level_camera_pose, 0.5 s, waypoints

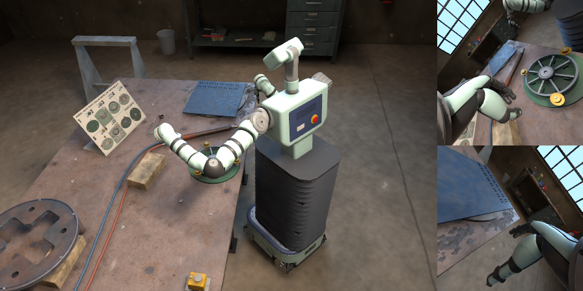R 168 1219 1798, 4 100 2, -6 -1 100, 81, tips 13 -11 103, 20 88 105, 6 89 105. L -275 1119 1242, 0 100 0, -22 0 -98, 19, tips 13 -24 104, 18 -56 106, 3 -55 105. Base. Camera 1361, -4 67 74, 100 7 0
R542805699504600502494499600081t500500500i500500500m500500500 L431780561500600500478500402019t500500500i500500500m500500500 B500500500

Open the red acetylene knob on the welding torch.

R542805700i500501500 Lt500501500 B500503486
